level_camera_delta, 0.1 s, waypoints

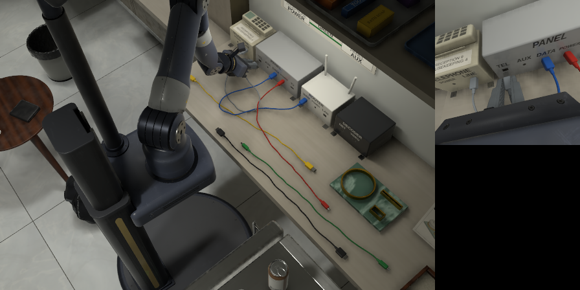R 7 1364 1264, 62 61 49, 62 0 -79, 15. Camera 1418, -7 83 55, 100 9 0

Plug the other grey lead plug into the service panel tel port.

R510500508499500500485
